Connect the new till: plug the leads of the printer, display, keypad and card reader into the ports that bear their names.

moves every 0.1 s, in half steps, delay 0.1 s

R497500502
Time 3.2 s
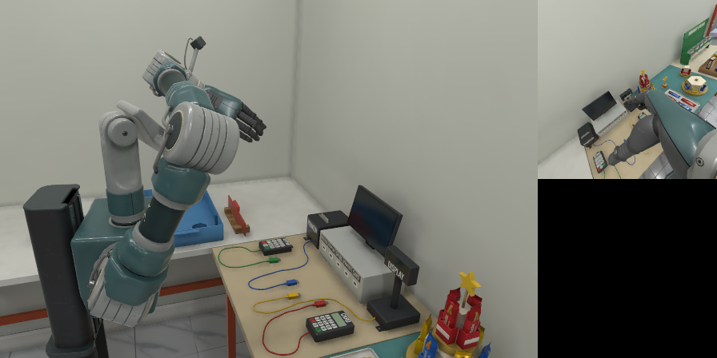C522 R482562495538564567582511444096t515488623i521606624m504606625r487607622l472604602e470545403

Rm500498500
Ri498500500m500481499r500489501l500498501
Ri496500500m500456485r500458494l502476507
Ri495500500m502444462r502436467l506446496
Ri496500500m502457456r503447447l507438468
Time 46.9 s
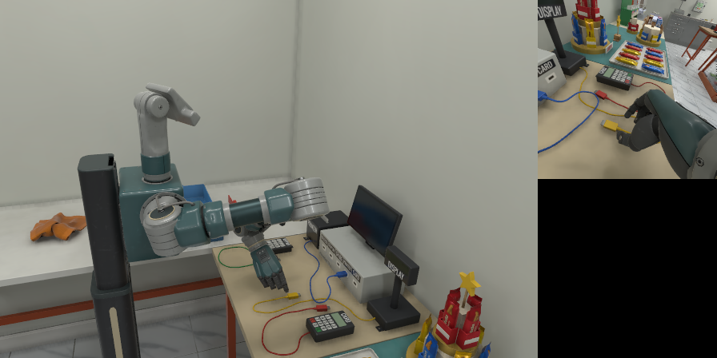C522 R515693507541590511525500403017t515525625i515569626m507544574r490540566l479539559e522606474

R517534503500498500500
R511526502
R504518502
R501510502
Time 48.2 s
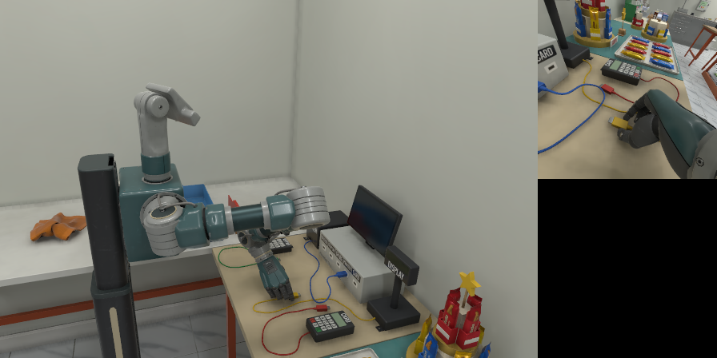C522 R519701508541590511526500404007t516530625i516561626m507544574r490540566l479539559e523610474

Rt500504498i501495498
Rt500509497i501491496m500500497r500500498l500500498
Rt501513496i502488495r500500497
Rt500509497i501492497m500500497l501500497
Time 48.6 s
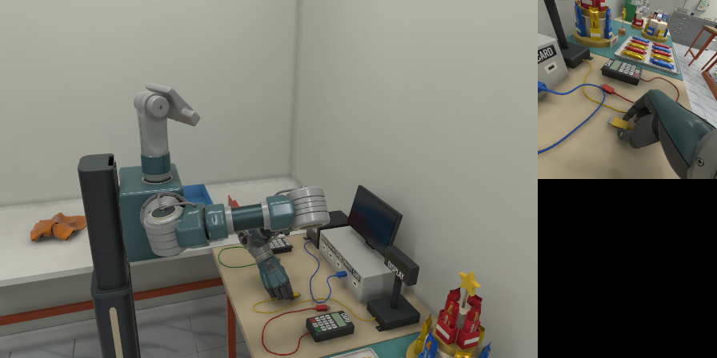C522 R519701508541590511526500404006t516531624i516559625m507544572r490540565l479539558e523610474

Rt500506499i501496499m500500497r500500497
Rm500500497r500500497l501501498
Rm500500497l500501498
Ri500494498m500500497r500501498
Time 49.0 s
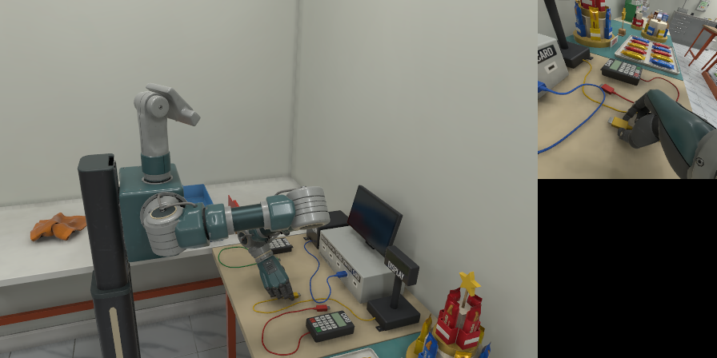C522 R519701508541590511526500404006t516531625i516560626m507544569r490540561l479540555e523610474

hold
hold
hold
hold
R499492503
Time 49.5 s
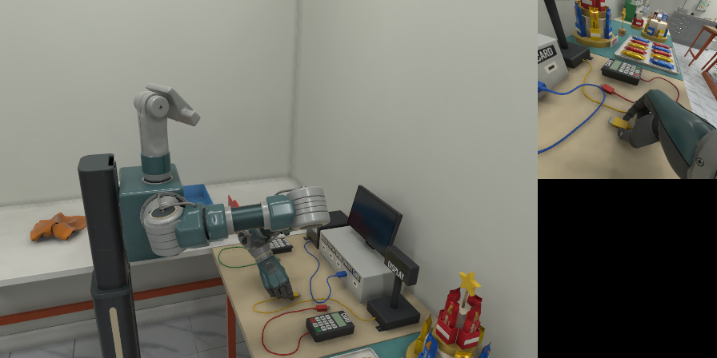C522 R519701508541590511526500404006t516531625i516560626m507544567r490541560l479540554e523610474

R502476506
R505456514
R510436522
R517430539
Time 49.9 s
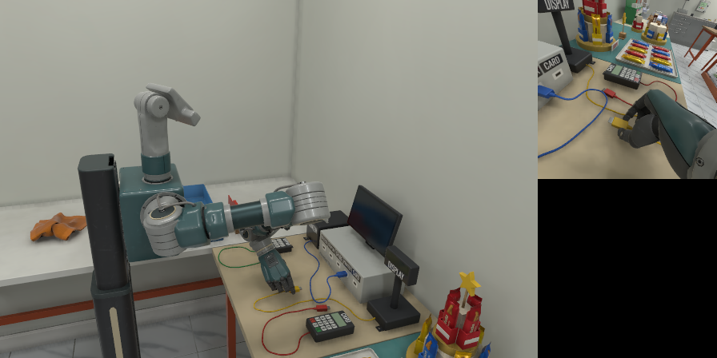C522 R520692510541590511526500404006t515531625i516560626m507544567r490541560l479540554e522604473

R526436565500498500500
R532454588
R535478600
R540500599502498499500t501507498i501494498r500501499l500500499
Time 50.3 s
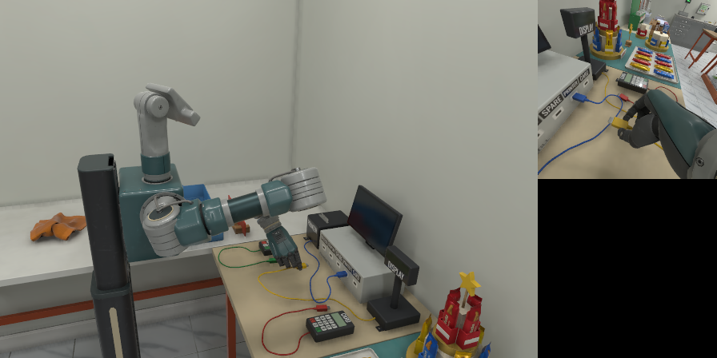C522 R527683527541591511527500404006t515531625i516560626m507544567r490541560l479540554e520599481

R548514591t501508498i501493498m500500499r500501498
R552522571501498497500t501509497i501491497m500500498l500501498
R551528549t501510497i501490497m500500497r499501497
R542526529502498499500t501511497i502489497l500501498
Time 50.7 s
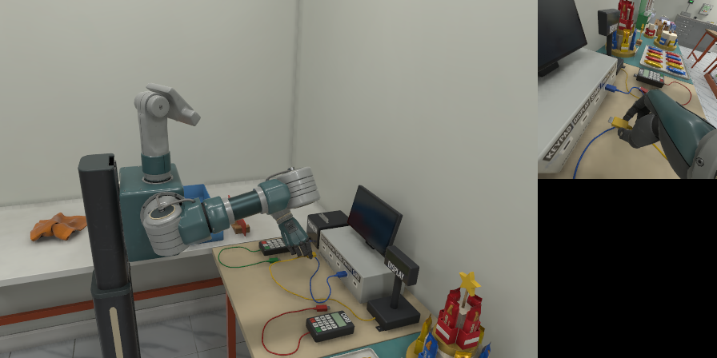C522 R538687544541590512528500404006t516532624i516560625m507544565r490542558l478541553e518605493

R528520512m500501498
R515512504t501510497i502490497r500501499
R506506501t501506498i501494498
R501502502t501505499m500499501r500500501l500500501
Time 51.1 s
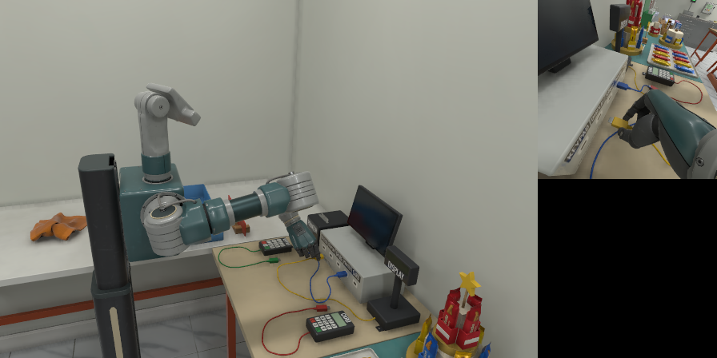C522 R543690545541590513529500404006t516531624i516560626m507545563r490543557l478541551e518608494

Ri500495499m500499502
Rr500499502l501499502
Rm500500502
hold
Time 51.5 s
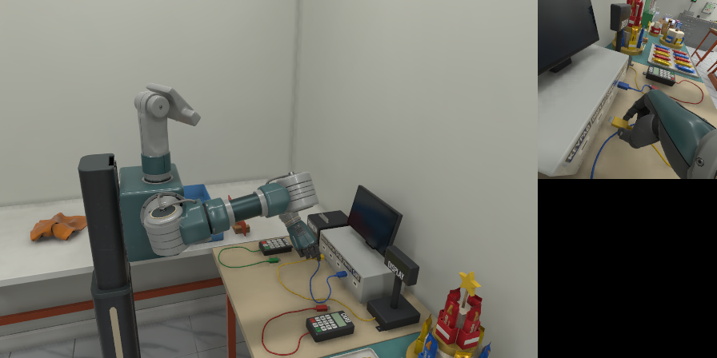C522 R543690545541590513529500404006t516531624i515561626m507544565r490542559l479541553e518608494

hold
R505498504498500501500
R511498505497498502500
R513500505498498504500
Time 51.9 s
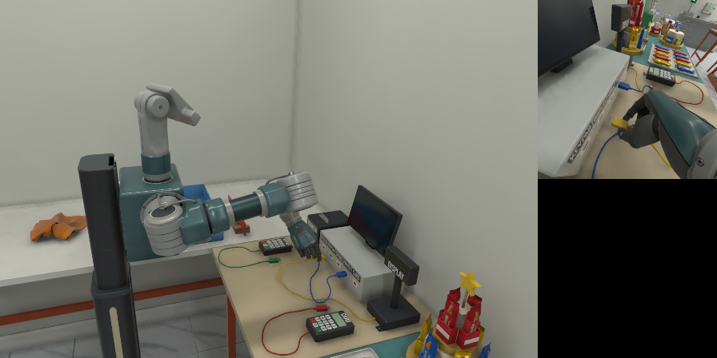C522 R545690546540591512529500404006t516531624i515560626m507544566r490542559l479540553e518608494

R513500505498500504500
R511500505
R508500504
R507498503
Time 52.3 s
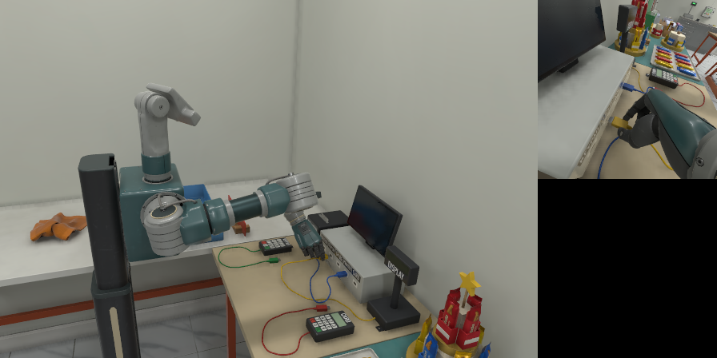C522 R547690547538592511529499404006t516531624i515560626m507544566r490542559l479540553e518609495

R505498504
R505498504
R504500502
R504500502i501492497
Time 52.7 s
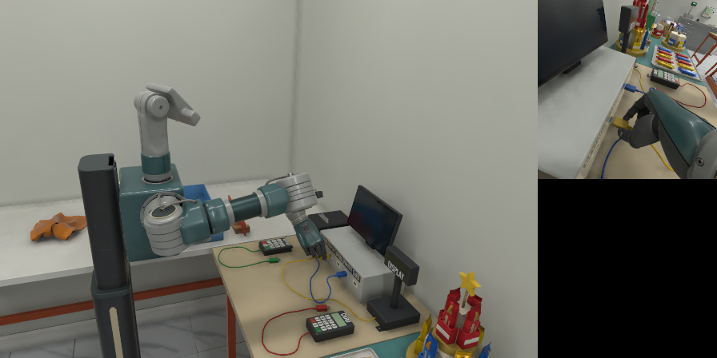C522 R548690547538592511529499404006t515531624i515561626m507544566r490542559l479540553e518609495

Rt501507498i501491497
Rt502509498i502490497m500500498r500501499l500501499
Rt502510497i502490497r500501498
Rt502514495i502486495
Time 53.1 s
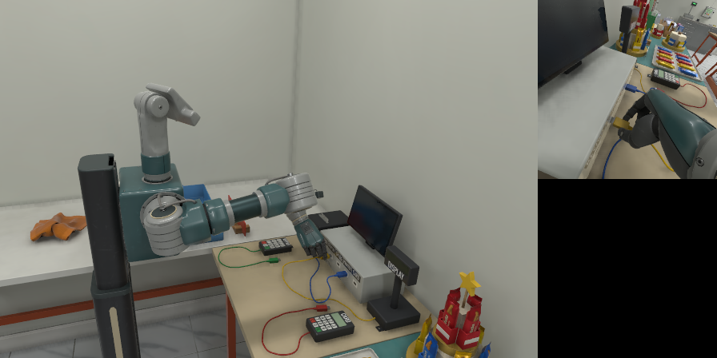C522 R549690547538592511529499404006t515531624i516560626m507544565r490543558l478541553e518610495

Rt503525490i504475489r500500499
Rt505533485i507467483
Ri507467482m500500499r500500499l500500499
R502498503i505466481
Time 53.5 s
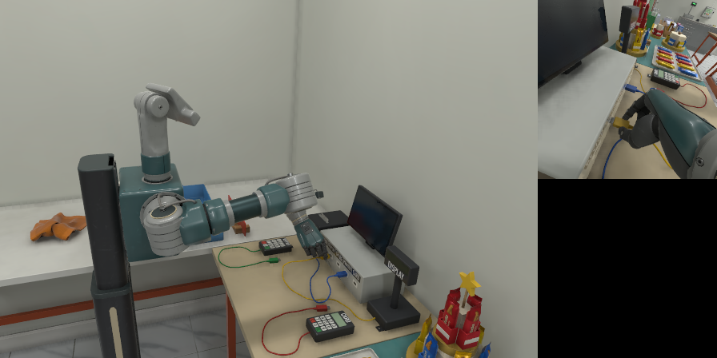C522 R549690547538592511529499404004t515533624i516559626m507544564r490543557l478541552e518610495

R503498505i507466482m500501499
R505498507t506533485e501512502
R508500509e501514502
R511502509e501516502
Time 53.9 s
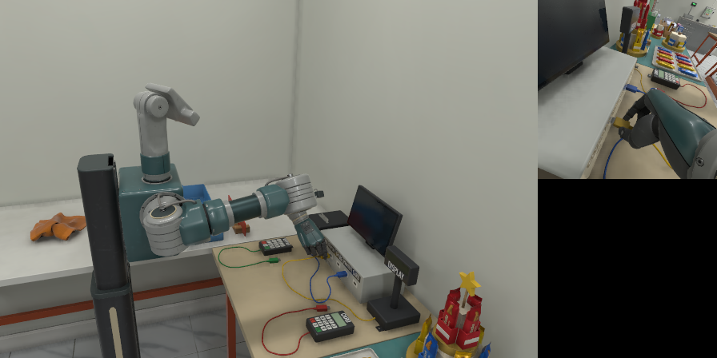C522 R549690548538592511529499404004t515533624i516559626m507545563r490543556l478541551e518611495

R514500512e501518502
R516500513e502522503
R515502511
R512500511
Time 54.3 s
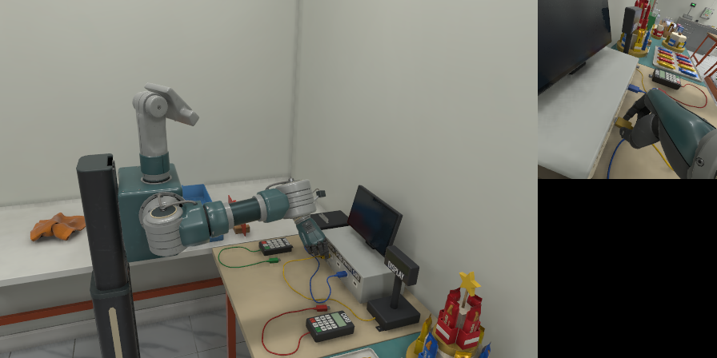C522 R551690549538592510529499404004t514534624i515560626m507545563r490543556l478541551e518614495

hold
hold
hold
hold
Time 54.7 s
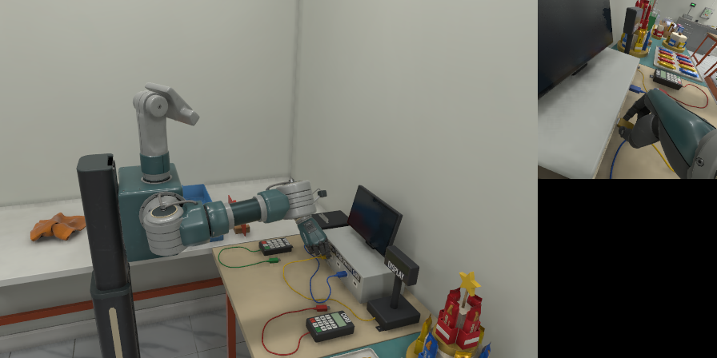C522 R552690549538592510529499404004t515534623i515561626m507545563r490543556l478541551e518614496

Rt507532484i508464480
Rt507534483i508462479
R504500509
R507500510e502514499
hold
R510498510
R511498512
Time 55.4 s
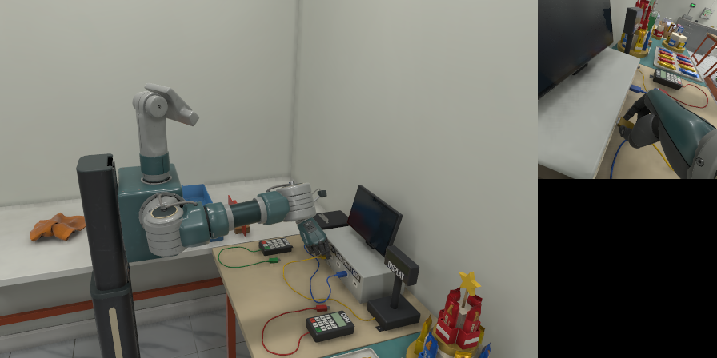C522 R552690550538592510529499404003t515535623i515561626m507545563r490543556l478541551e518616495

Rt505533483
hold
hold
Rt506534482i509458476
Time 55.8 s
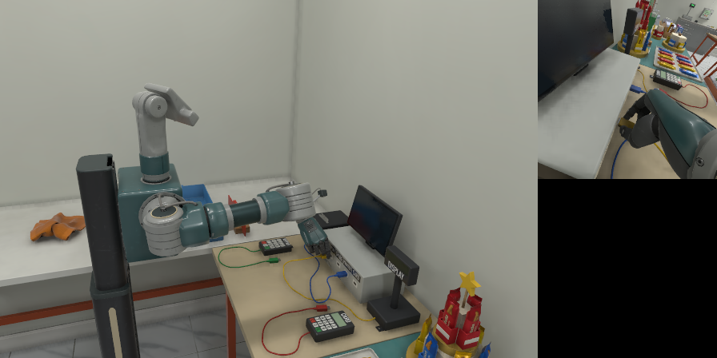C522 R552690550538592510528499404003t514537623i515563626m507545563r490543556l478541551e518616496

hold
R510500510
Ri510456475
R510500510
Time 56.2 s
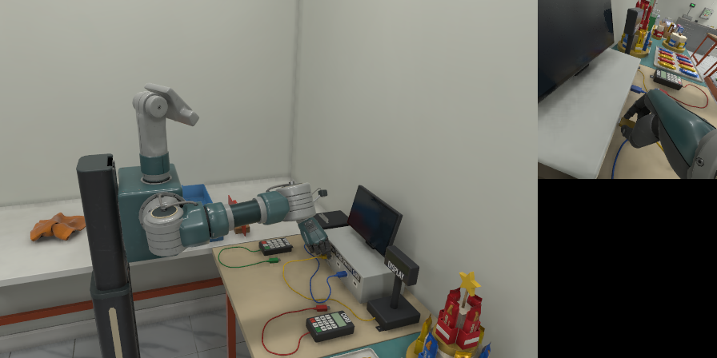C522 R552690550538592510528499404001t511539622i515565626m507545563r490543556l478541551e518616496

R511502512t509531484i510454474e502516499
R511502512t509531483i510455475
hold
hold
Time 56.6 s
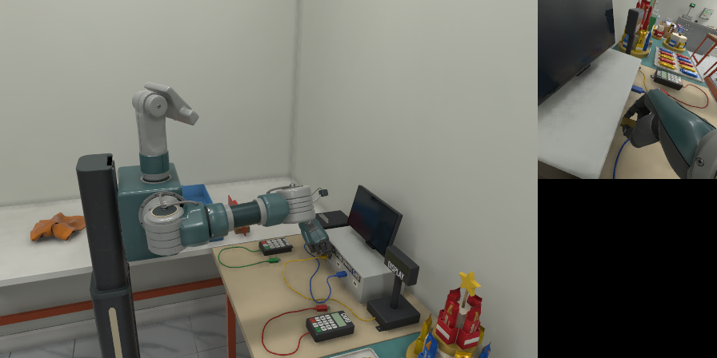C522 R553690550538592510528499404000t510541621i515566626m507545563r490543556l478541551e518618496

R510502510
hold
hold
R497502495t510526487i509456478r500501499
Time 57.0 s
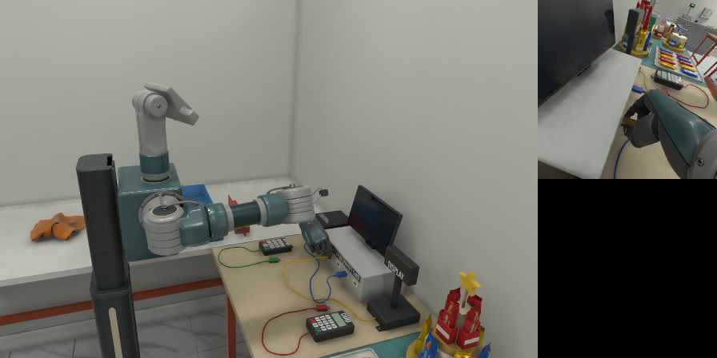C522 R553690551538592510528499404000t509542620i515567627m507545563r490543556l478541551e518618496

R483502483t509519492i507462484m500500499
R468498478t507515494i506468488
R450492477t505512496i503477492l500501499
R429492471501502497500t505512497i502484495
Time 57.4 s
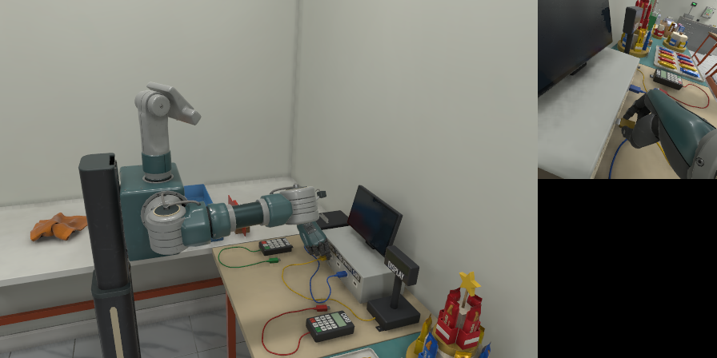C522 R549690548538592511529499404004t510535623i515561626m507545562r490543556l478541551e520616491

R414500467501504494500t505506499i502491498
R419516468501506494500t504506499i501492498l501500500
R435532472502506496500t503508498i501491498m499500501
R457542481501506497500t502507498i501492498l501499501
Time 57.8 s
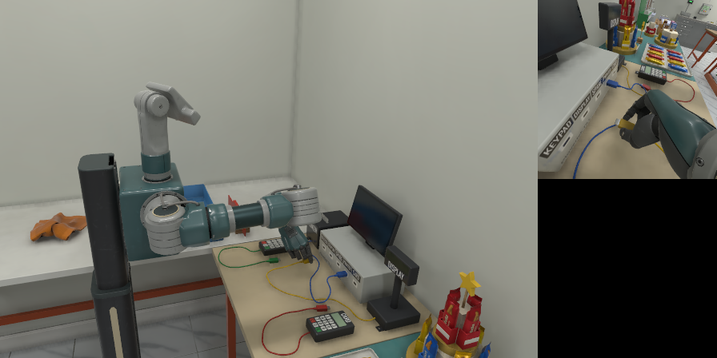C522 R533691541542590511526500404006t512532624i516561626m507545562r490543556l478542550e521618488

R478544489t501506498i501493498r500499501
R491536497m500499502r500499502l500499502
R496524501m500499503
R496510501t502506499r500499502l500499502
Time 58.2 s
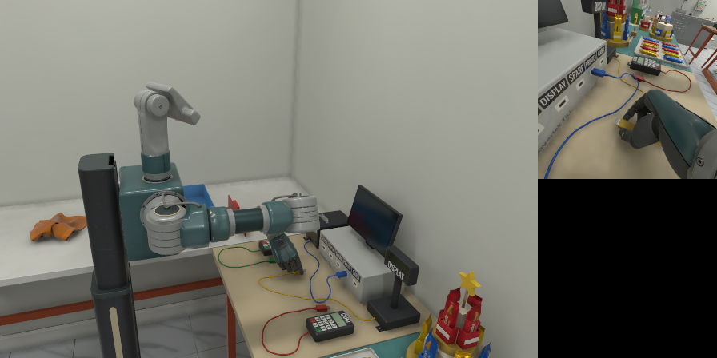C522 R529700538543590510524499403006t512532624i516561626m506544564r490542557l478541552e520623490

R497502499
hold
hold
R498500501t501504499i501495499m500500501
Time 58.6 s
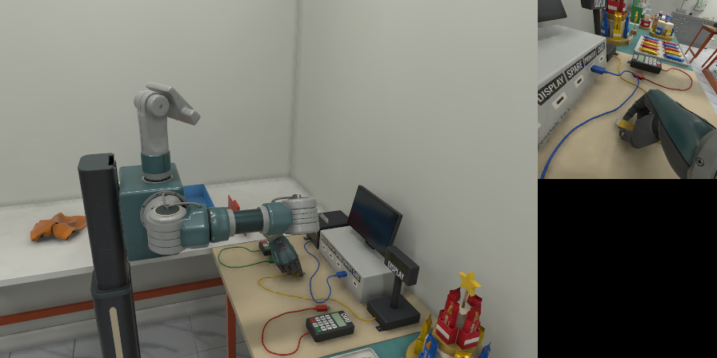C522 R528701538543590510524499403006t513532624i516561626m506544566r490542559l478540553e520623490

Rt500501500i500498500m500500501
Rt500499500i500501500m500500499
Rt500498500i500501500m500500499
Rt500498500i500502500
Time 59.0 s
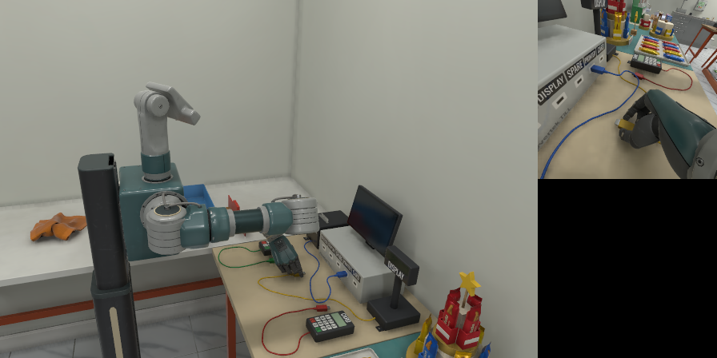C522 R528701538543590510524499403008t513531624i516563626m506544565r490542559l478540553e520623490

Rt500497500i499502500
Rt500495500i499507499m500500502r500500501l500500501
Rt501494500m500499505r500500503l500500503
Rt502495500r500500504
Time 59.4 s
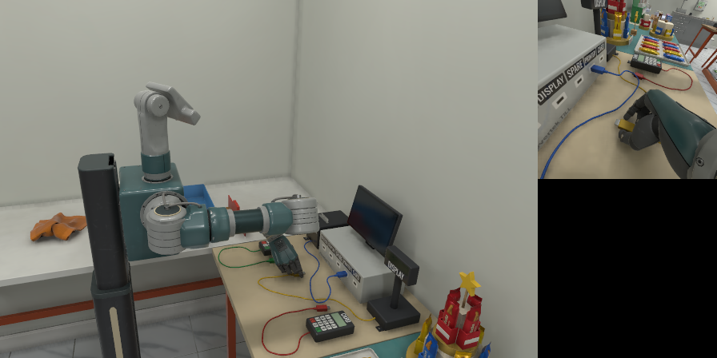C522 R528701538543590510524499403015t513526624i515568626m506544567r490542560l478540554e520623490

Ri500501500m500501504l500500503
Rt501500500m500501503
Rt501501500m500500502r500500502l500500502
Rm500500503
Rl501500501
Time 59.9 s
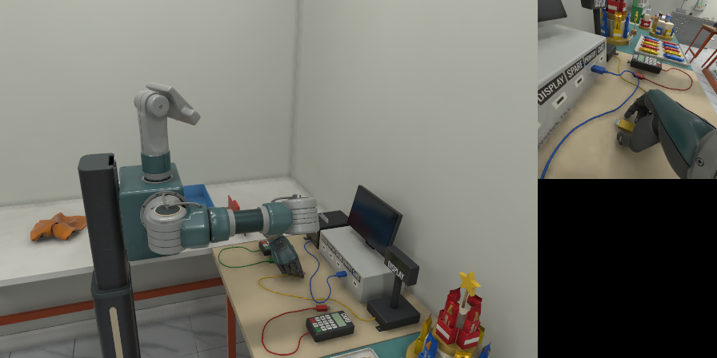C522 R528701538543590510524499403017t515525624i515569626m506543573r490542564l478540558e520623490

Rm500500502r500499502l501499502
R497496499
R492484498l500499501
R483468497
R476456497
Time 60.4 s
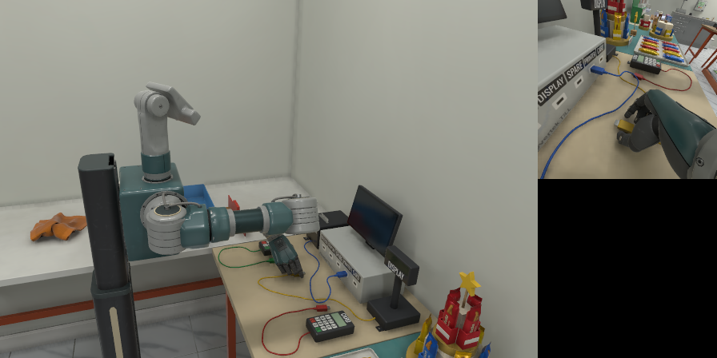C522 R527699538543590510524500403017t515525624i515569626m506543574r490541566l479539560e521621489

R473450497e496442505
R479460495e494446509
R486474497
R493488500
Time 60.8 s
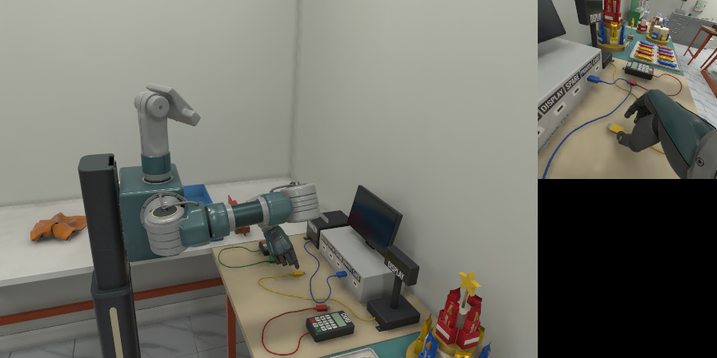C522 R523690537543590510525499403017t515525624i515569626m506543574r490541566l478539560e520612490

hold
R497498499
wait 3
Rt500499500i500502500m500500501
Rt500491502i501511502m499501512
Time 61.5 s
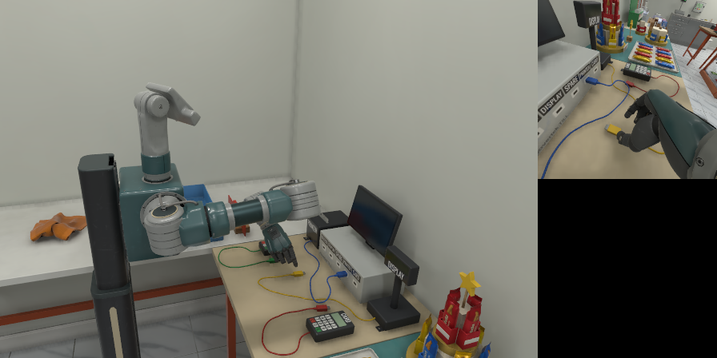C522 R523688537543590510524499403017t515525624i515570626m506543574r490541566l478539560e520612490

Rt500478502i502522502m498514535
Rt500469499i505528499m497543547
Rt500472497i504525496m499558538
Ri507516497m502546517
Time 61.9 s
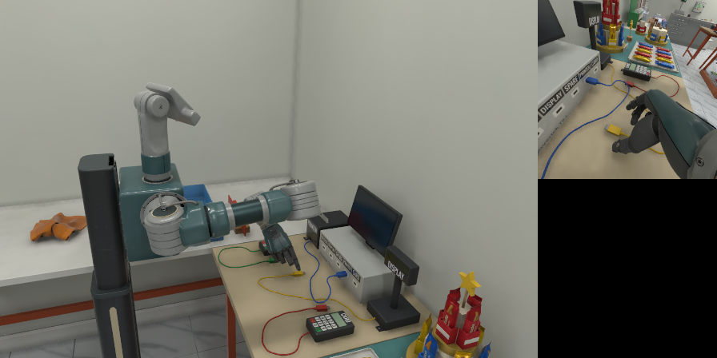C522 R523689537543590510524499403077t515496625i519598626m504579623r490541566l478539560e520612490

Rm503528502
Rm502511499
hold
hold
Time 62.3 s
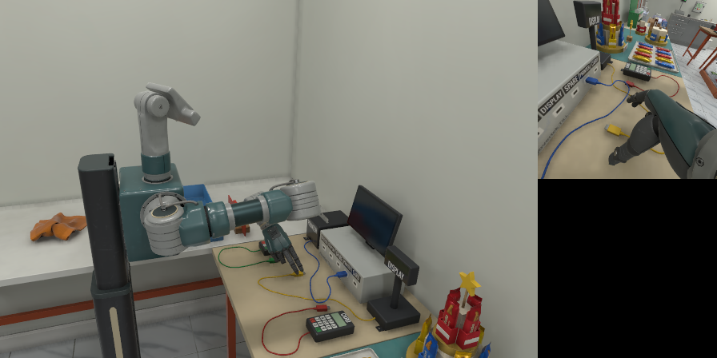C522 R523689537543590510524499403096t515488623i524606624m506606625r490541566l478539560e520612490

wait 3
R498498501499500506500t500507501i500493501m500496500
R499496503499502513500t500513501i500488501m500491500
R501494502496502522500t500516501i500485501m500487500e499486496
R502494503492502527500t500513500i500487500m500487500e498476497
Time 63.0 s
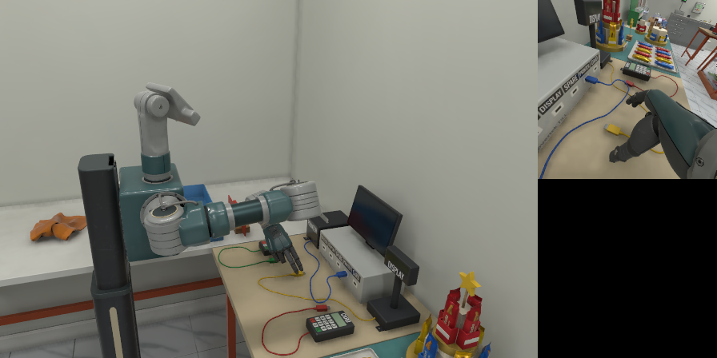C522 R522688537537592509523500403086t515497624i524596625m506600625r490541566l478539560e520611488

R502494503494502526500t500512500i500488500m500487500
R499494503494502523500t500514500i500488500m500488500
R500496500495502518500t500516500i500488500m500488500
R500496500498500511500i500488500m500488500
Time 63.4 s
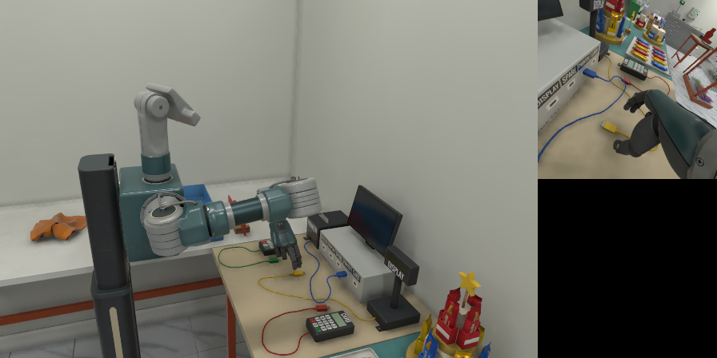C522 R523687537519598504522500402054t515514624i524581625m506584625r490541566l478539560e520610487

R498498501t500509500i500490500m500488500
Rt500501500i500495500m500490500
Rt500502500i500497500m500496500
Rt501500500m500501500
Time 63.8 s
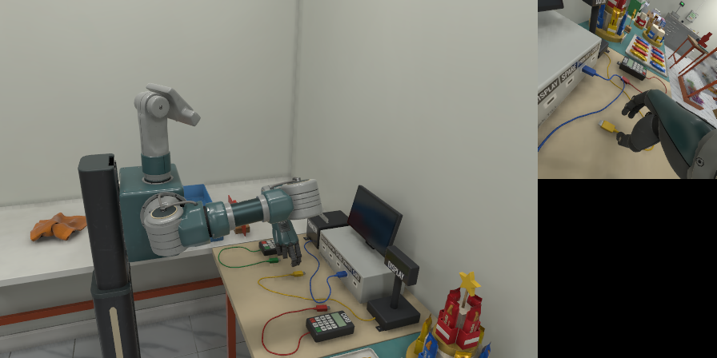C522 R522687537516599504522500403033t515523624i524570625m506571625r490541566l478539560e520610487

Rt501505499i499496499m500499499r500500499l501500499
Rt501500500i500499500m500500501r500500501l501500500
Rt500504500i500498500m500497500r499500500l500500499
Rt499499501i500501501m500499501r500500501l500500501
R498502501i500501500
R501518502t500499500
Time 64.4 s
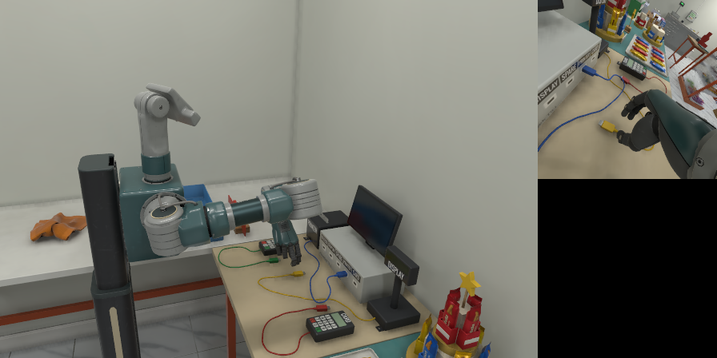C522 R523687537516599504522500403028t515526625i524568626m506569625r490540566l479539559e520610487

R504538502498502501500
R507550503
R507552503
R504538502
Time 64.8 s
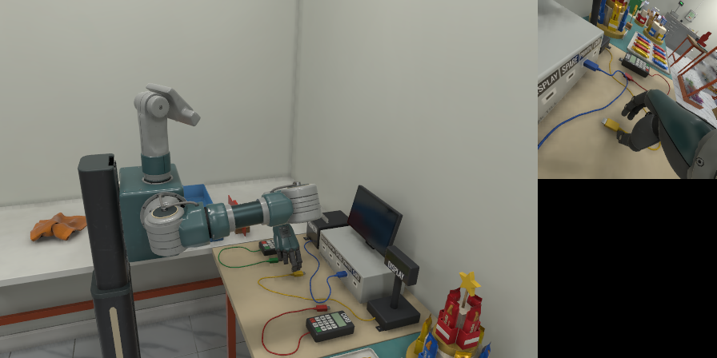C522 R524696537515599503521500402029t515525624i524569625m506570626r490541566l479539560e520616489

R501524502
R498512501
hold
hold
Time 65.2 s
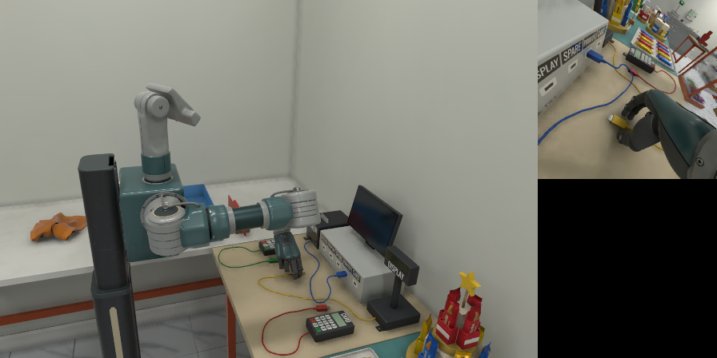C522 R525701538515599503521500402029t515525624i524569625m506570626r490541566l479539560e520618490

hold
R499500503t500505500i500496500m500494500
R501500504
Rt500505500i500495500m500494500
Rt500504500i500495500m500494500
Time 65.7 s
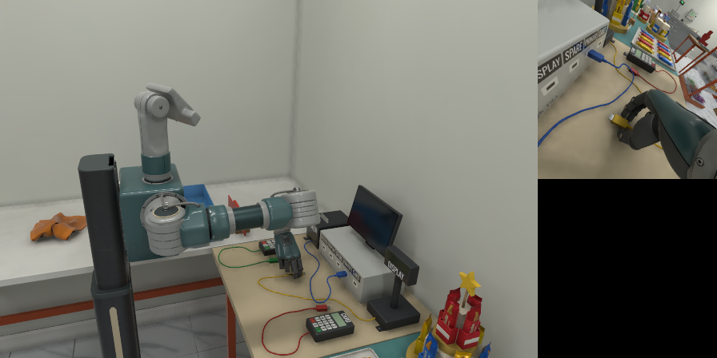C522 R525701538515599503521500402020t515530624i524565625m506564626r490541566l479539560e520618490

Rt500504500i500495500m500494500
Rt500504500i500495500m500494500
Rt500501500i500499500m500498499
Rt500505498i499499499m500497498r500500499l500500499
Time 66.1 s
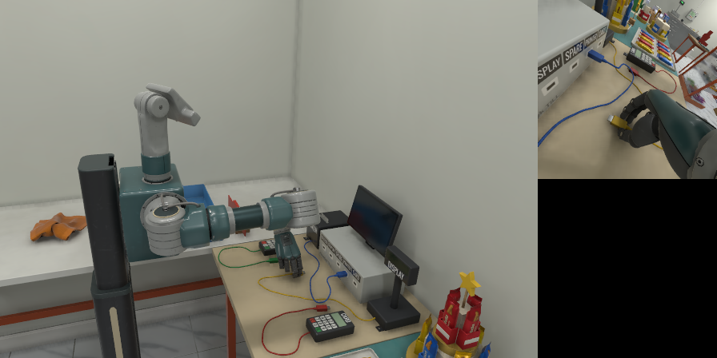C522 R525701538515599503521500402015t515531625i524561626m506560626r490541566l479539560e520618490

Rt501510497i499497499m500496498r500500497l500500497
Rt501513496i499495498m500494497l501500497
Rr500500497
Ri499494498m499493497r500500497l501501497
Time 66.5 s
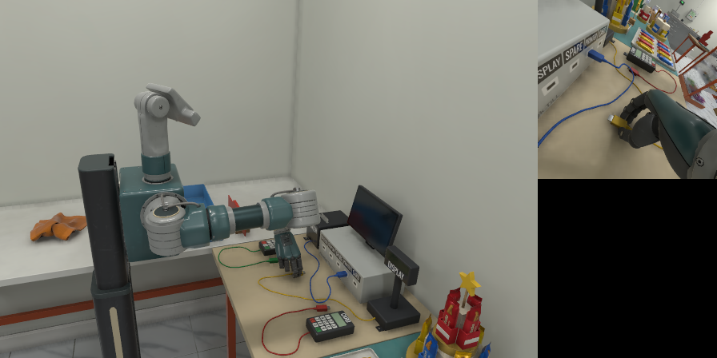C522 R525701538515599503521500402013t516532624i524561625m507560625r491540563l479539557e520618490

hold
R498498501r499500497
R498486501t501509498i499496499m500496499r499500497l500500498
R499472503l500500498
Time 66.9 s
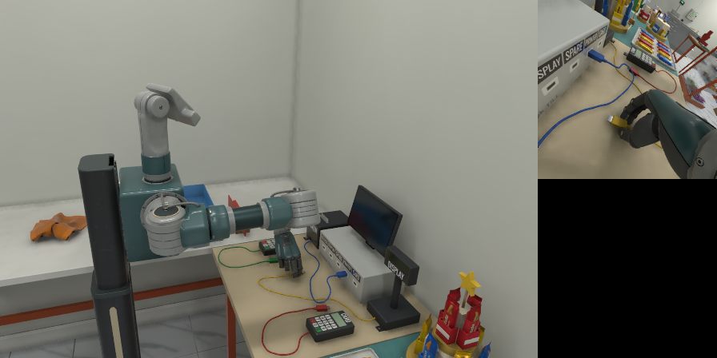C522 R525700538515599503521500402012t515533624i523561625m506559625r490540560l479540554e520618490

R501456504r500501497l500500498
R505446507500502500500i500495499m500495498l500501498
R512458514t500507498m500496498
R521480520500502500500r500501499
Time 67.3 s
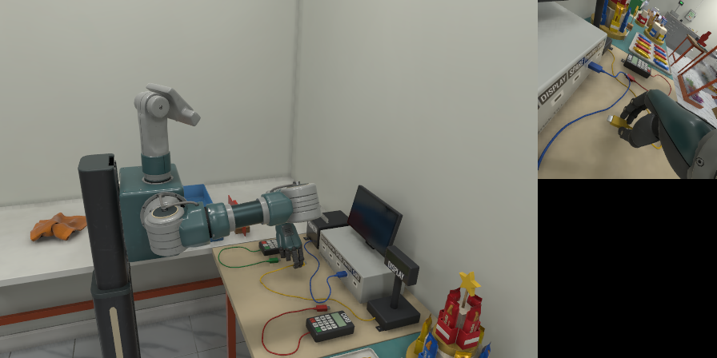C522 R527690540515599503521500402012t515533624i524561626m506559626r490541557l478541552e520612489

R521494517r500501499l500501499
R515500511t501507498
R508502504
hold
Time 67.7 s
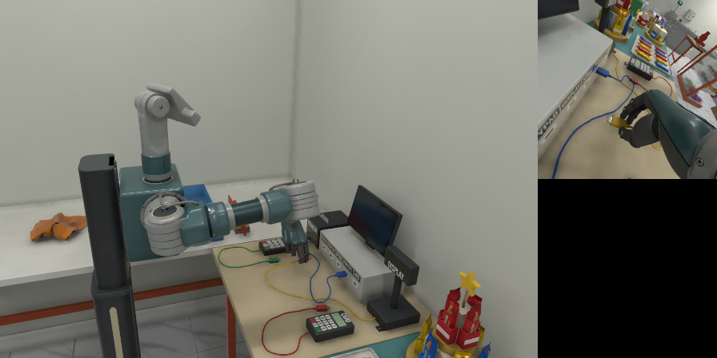C522 R531690542515599503520500402012t515533624i524561626m506558625r490542556l478542551e520613491

hold
R498500501
hold
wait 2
R513498505498504501500
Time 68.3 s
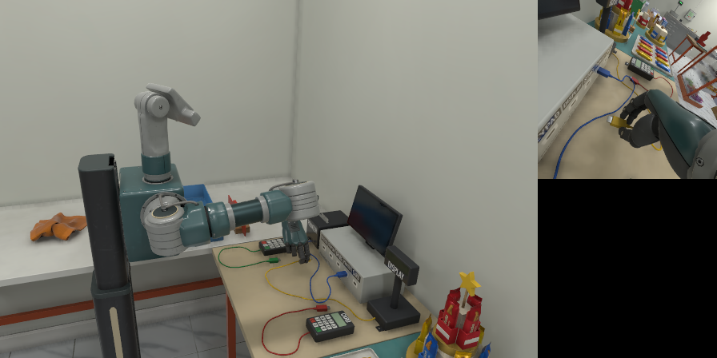C522 R531690542515599503520500402012t515533624i524561626m506558625r490542556l478542551e520613491

R530498511497508502500
R543498516497510502500
R551498518497510502500
R547496516t502507498i498495498m500498499r500501500e495528521
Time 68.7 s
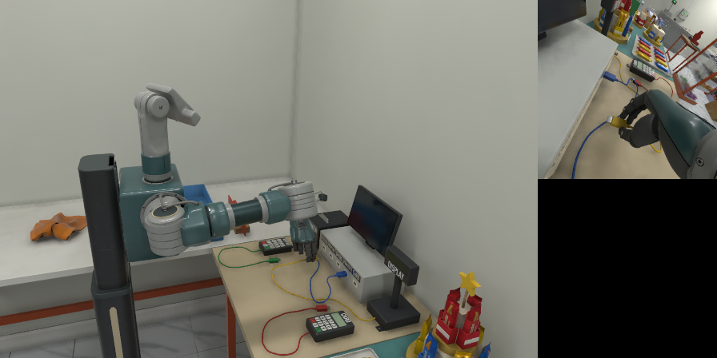C522 R540690545513599500513498401012t515533624i524561626m506558625r490542556l478542551e518615496

R538498510t503509498i498494498m500497499e498532508
R526500506t503510497e499526506
R516498506t502510497
Ri499493498r499500499
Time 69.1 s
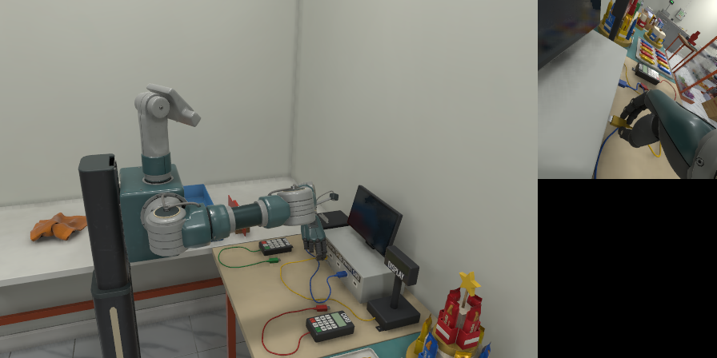C522 R547690547512599500513498401011t516534624i523561625m506558625r490543556l478542551e518620497

hold
R498500501
hold
hold
R500500500498500501500e501514502
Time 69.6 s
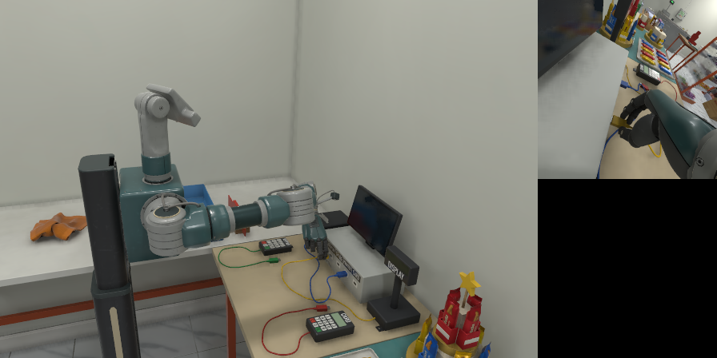C522 R547689547513599500513498401011t516534624i524561626m506558625r489543556l478542551e518620497

R501500502
R504500502
R504498502500500500500
R504500502
